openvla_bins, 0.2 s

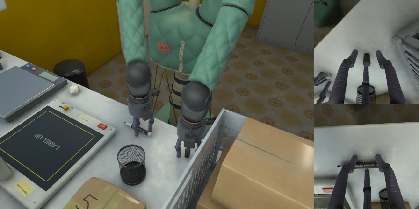R -58 88 887, 0 75 66, 100 3 -3, 51. L 102 158 794, 0 75 66, 77 43 -48, 51. Camera 666, 0 -75 -66

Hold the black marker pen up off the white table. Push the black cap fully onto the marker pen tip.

128 128 128 128 129 127 26 128 128 128 128 128 128 27
